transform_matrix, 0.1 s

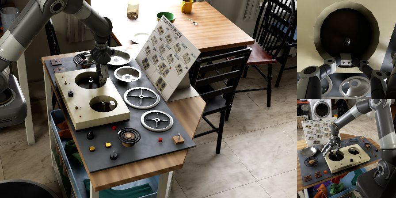R 569 142 943, 3 4 -100, 5 100 5, 27, tips 0 -27 176, 30 116 164, 0 23 178, -30 116 164. Base. Camera -41 -1405 2050, 40 70 -59, 89 -45 8
matrix: -0.998 0.052 0.033 0.569 0.053 0.998 0.044 0.142 -0.030 0.045 -0.999 0.943; gripper: 0.027; thumb: 0.000 -0.027 0.176; index: 0.030 0.116 0.164; middle: 0.000 0.023 0.178; ring: -0.030 0.116 0.164
base: 0.000 0.000 0.000

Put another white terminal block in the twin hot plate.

matrix: -0.998 0.052 0.036 0.569 0.054 0.998 0.045 0.142 -0.033 0.047 -0.998 0.942; gripper: 0.012; thumb: 0.000 -0.025 0.175; middle: 0.000 0.020 0.177
